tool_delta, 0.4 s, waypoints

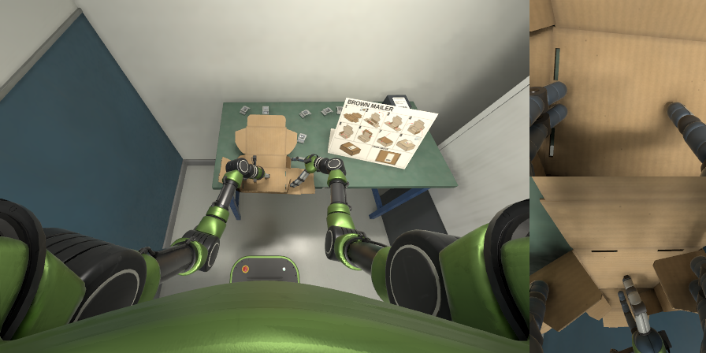R 141 859 486, -72 69 1, 3 5 -100, 126, tips 0 -75 146, 12 74 147, -12 75 146. L -47 892 471, -3 95 32, 100 4 -3, 93, tips 0 56 146, 12 -54 147, -12 -55 147. Base. Head 0 62. Camera 913, 0 88 47, 100 0 0

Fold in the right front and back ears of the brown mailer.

R489514511500500500499t500501500i500499501m500498501 L494500513499499500499t500502500i500500500m500508502 B500500500
